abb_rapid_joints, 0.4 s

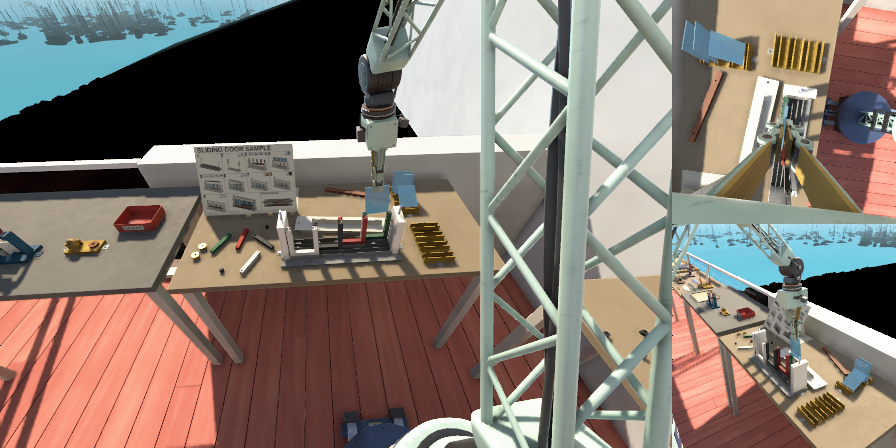R joints -4 30 104 -8 46 99, 761 20 282, 1 -10 -100, -100 -1 0, 3. Torso joints 149. Base. Camera 62 205 783, 72 -5 -69, -7 -100 0
MoveAbsJ [-4.2,30.1,104.4,-7.8,45.9,99.1], vmax, fine, tool0;
g_MoveTo 2.5;
Set_torso [148.6];
Set_base [0.0,0.0,0.0];

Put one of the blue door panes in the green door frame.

MoveAbsJ [-2.1,31.2,105.8,-3.4,42.7,94.0], vmax, fine, tool0;
g_MoveTo 0.2;
